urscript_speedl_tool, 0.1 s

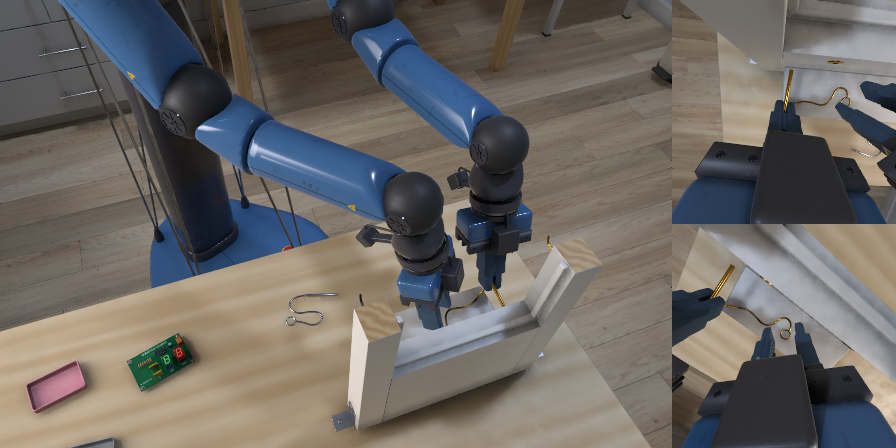R 153 708 394, 27 96 -11, -39 0 -92, 31. L 240 706 449, 11 94 -33, -97 2 -25, 3. Base. Camera 832, 1 79 62, 100 -1 0

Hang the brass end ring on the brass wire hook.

speedl(in_tool([0.000, 0.000, 0.000, 0.00, 0.00, 0.00]), a=5) # right
rq_move(170) # right
speedl(in_tool([0.000, 0.000, 0.000, 0.00, 0.00, 0.00]), a=5) # left
rq_move(254) # left
set_base([0.000, 0.000, 0.00])
